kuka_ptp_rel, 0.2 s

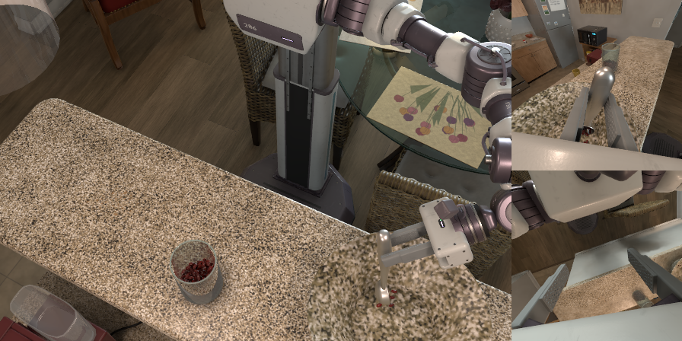R joints 162 22 -114 91 78 108 -38, 242 -54 368, -7 18 -98, 5 98 18, 104. L joints 123 65 -116 51 -49 66 -140, 616 466 173, 57 -74 -37, -82 -49 -29, 26. Torso joints 926. Camera 1022 496 1058, -44 -28 -85, -47 88 -5

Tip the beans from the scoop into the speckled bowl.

R: PTP_REL {A1 -0.05, A2 0.03, A3 -0.01, A4 -0.02, A5 -0.02, A6 0.04, A7 -0.05}
L: PTP_REL {A1 -8.34, A2 2.99, A3 8.69, A4 -2.33, A5 5.53, A6 5.36, A7 2.08}
L: GRIP(0.0)
